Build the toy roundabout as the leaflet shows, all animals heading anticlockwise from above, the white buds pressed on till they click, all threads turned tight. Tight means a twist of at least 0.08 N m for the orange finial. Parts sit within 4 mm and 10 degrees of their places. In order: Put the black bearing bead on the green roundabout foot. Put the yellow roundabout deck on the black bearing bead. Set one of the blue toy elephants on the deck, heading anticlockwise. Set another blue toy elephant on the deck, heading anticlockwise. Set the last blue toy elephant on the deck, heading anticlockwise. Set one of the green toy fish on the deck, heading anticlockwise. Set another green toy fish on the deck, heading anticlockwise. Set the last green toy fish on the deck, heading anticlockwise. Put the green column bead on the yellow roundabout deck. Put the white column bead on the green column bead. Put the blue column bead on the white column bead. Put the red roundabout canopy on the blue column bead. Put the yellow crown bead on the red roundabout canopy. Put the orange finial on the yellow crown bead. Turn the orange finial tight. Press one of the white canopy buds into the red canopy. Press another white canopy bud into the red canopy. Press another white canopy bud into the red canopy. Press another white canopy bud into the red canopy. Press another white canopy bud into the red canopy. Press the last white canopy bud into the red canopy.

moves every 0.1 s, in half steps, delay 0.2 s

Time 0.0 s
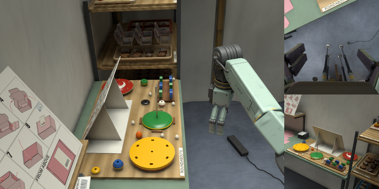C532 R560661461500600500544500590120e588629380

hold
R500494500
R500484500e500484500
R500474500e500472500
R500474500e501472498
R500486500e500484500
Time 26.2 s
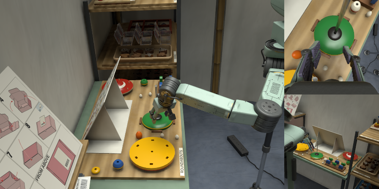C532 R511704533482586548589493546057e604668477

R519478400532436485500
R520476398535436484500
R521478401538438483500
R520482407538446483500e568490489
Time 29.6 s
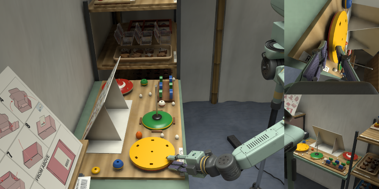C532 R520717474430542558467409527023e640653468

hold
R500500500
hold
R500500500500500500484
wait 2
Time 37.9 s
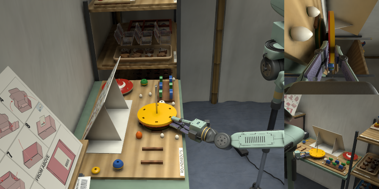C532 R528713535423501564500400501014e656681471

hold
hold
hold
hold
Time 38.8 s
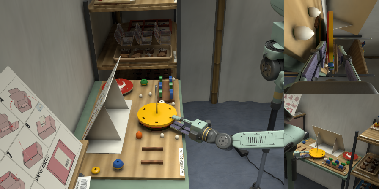C532 R529713534423501563500400501030e657681471

R511446470485500508500
R487442464465502516500
R459446461448504523500
R439456461436506529500
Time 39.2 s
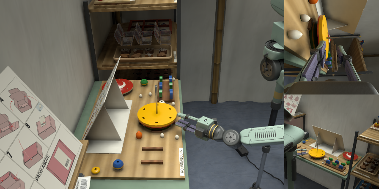C532 R533704527423503563504400509030e664673471

R431462463432510533500
R429466467429512534500
R426470474430514532500
R425476485433516531500
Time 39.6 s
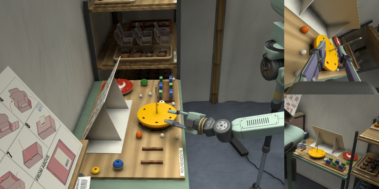C532 R520694519425517563526419553030e654658468

R420482494430518532500
R420490503433520531500
R419494515434524529500
R419498524435528528500
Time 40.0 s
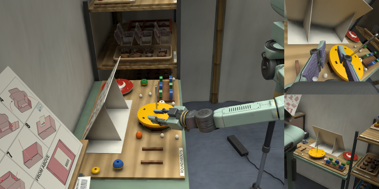C532 R503690516427532560550465579030e637646469

R423502533435530528500
R428502540435532528500
R436502548436534526500
R442502558436538526500
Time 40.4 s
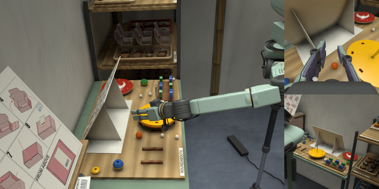C532 R486689521432546557570516570030e617639475

R451504567438542525500
R458504571442542522500
R467502575442544522500e440476553
R476502580445546521500e446476554
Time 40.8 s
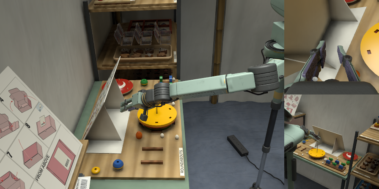C532 R474690535439560551578555529030e600632485

R487500583445550520500e452486547
R497500581446552518500e459502537
R508502582447554516500e462514530
R517502578450556515500e468508529
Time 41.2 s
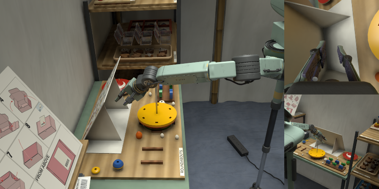C532 R469690552447572544569567473030e587628496

R527500576453558514500e471508526
R534502571455560513500e476504526
R542504564456562512500e478510522
R551500559457564510500e479504523
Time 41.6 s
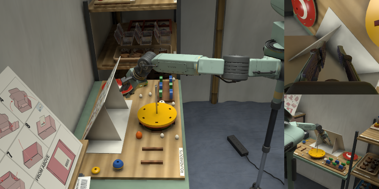C532 R473690569456582537539554425030e580630502

R560502555459564506500e485506517
R569502550462566505500e487506513
R576504545464568504500e494494513
R583504540466568501500e492506507
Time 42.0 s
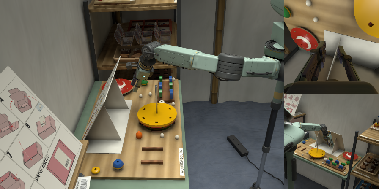C532 R485691582466590528492526404030e575631506

R590502539467570499500e490512506
R590504534470570498500
R594506531473570495500
R597510533474572494500
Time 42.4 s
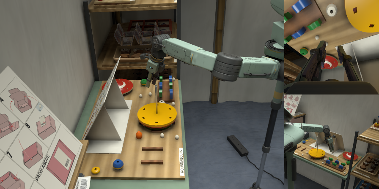C532 R503691591477595519444502417030e574632508

R584518529475572492500
R567524522478572491500
R548530515481570488500
R530534511484564487500
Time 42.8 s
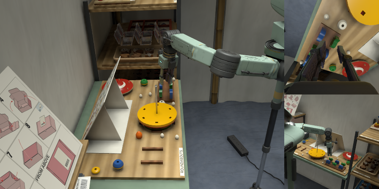C532 R522694597488599509409493459030e572630511

R513530504489550490500
R504526500493534492500
R500516500497516496500
hold
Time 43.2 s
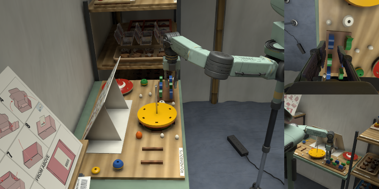C532 R528701599498600501400498502030e568634516

R500500500500500500500
hold
hold
R501512498
R502526496499500497500
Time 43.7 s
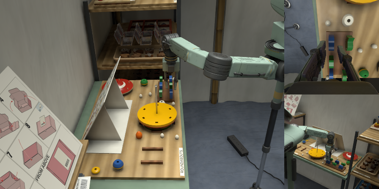C532 R528702599499600500400499506030e567636517

R500536496
R498536499
R500532500
R502526501
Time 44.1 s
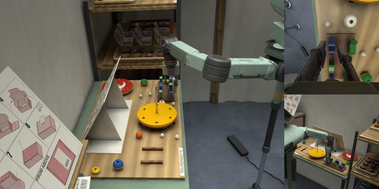C532 R528708599501600500400501506030e566638517

R502516501
hold
hold
R498500499500500500478
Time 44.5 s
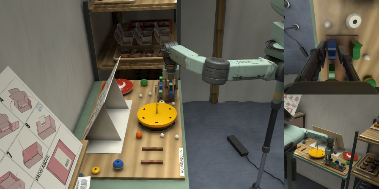C532 R528712599500600500400500506030e566641517

hold
R500500500
hold
hold
hold
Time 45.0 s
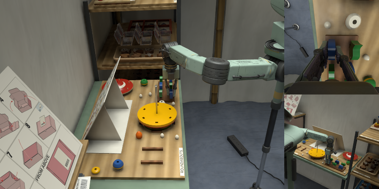C532 R528712599500600500400500506015e566641517

R500498500
R500486500
R498472499
R497460496500496500500
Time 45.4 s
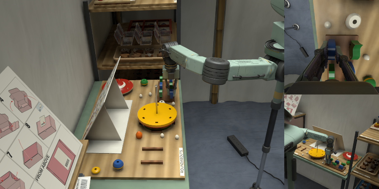C532 R528712599500600500400500506015e566641517

R496452491500490500500
R482454473500466500500
R471462456500438500500
R463470445500422500500
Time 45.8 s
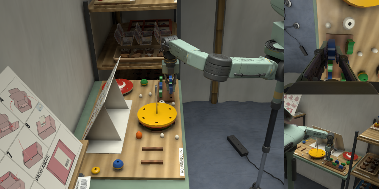C532 R527703597500600500400500500015e567637516

R462474443500422500500
R458474436498422499500e514504476
R455476433498422499500e512510477
R459486439500422500500e513496484
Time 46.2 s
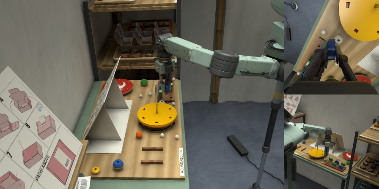C532 R519696585500600500416500445015e572631512

R467494450499422502500e512488490
R476508463497428501500
R480518472499434502500
R488518485500450500500
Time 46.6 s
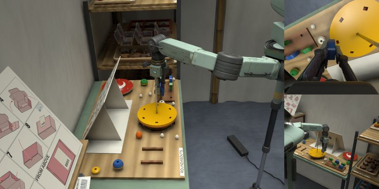C532 R511693572500600500461500408015e574631508

R494516490500466500500
R497510496500484500500
hold
hold
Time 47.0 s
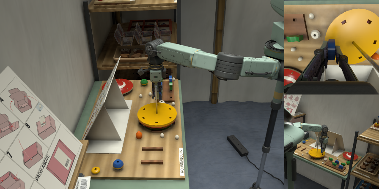C532 R509697569500600500494500400015e575631508

R500510500502500501500
R500518500
R500520500502500501500
R500516500
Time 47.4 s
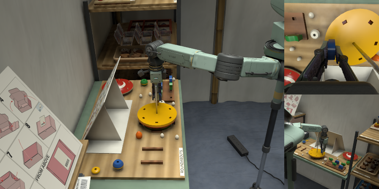C532 R509699569500600501494501400015e575632507

R500514500
R500514500
R500512500
R500506500
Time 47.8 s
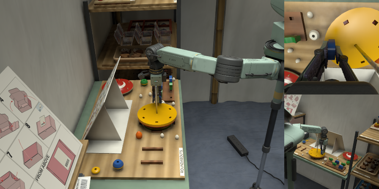C532 R509702569500600501494501400015e575634506

R500502500
hold
hold
R500500500500500500514
hold
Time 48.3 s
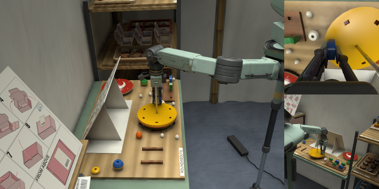C532 R509704569500600501494501400015e574634506

hold
hold
hold
hold
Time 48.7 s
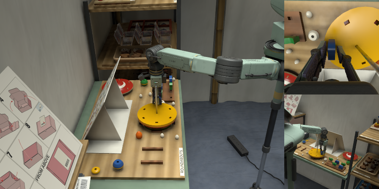C532 R509704569500600501494501400030e574634506

R500490500
R500472500
R502456505500506500500
R502446519500516500500
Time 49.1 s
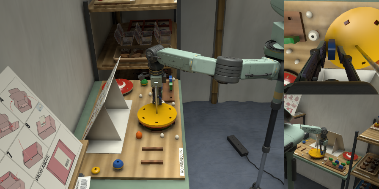C532 R509703569500600501494501400030e574634506

R506450541500536500500e481510520
R510460570500560500500e469524531
R511474584497576501500
R512484582497580501500
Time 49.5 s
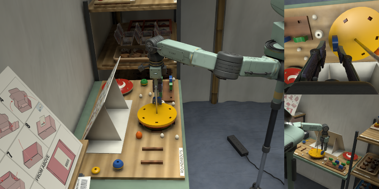C532 R509692574500600501481501402030e574632509

R511498580500580500500
R511514580500580500500
R514528588499580502500
R514538588499576502500
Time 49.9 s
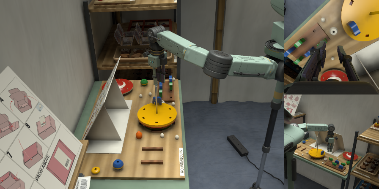C532 R512689591500600500430500429030e566635519

R512544582500570500500e476518557
R509544572500562500500
R509534554500548500500
R506522532502530501500
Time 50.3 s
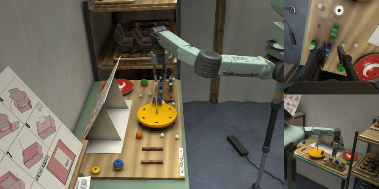C532 R514696610500600500402500479030e560640532

R503512517502518501500
hold
hold
hold
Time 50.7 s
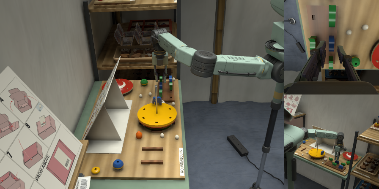C532 R516702618500600500400500506030e557643538

R500514500
R500528500
R500536500
R500534500
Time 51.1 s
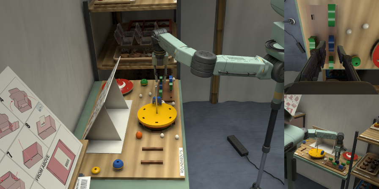C532 R516703618500600500400500506030e557643538

R500530500
R500526500
hold
R500504500
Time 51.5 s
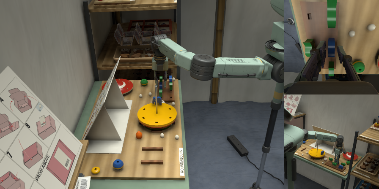C532 R516710618500600500400500506030e557647538

hold
hold
R500500500500500500478
hold
hold
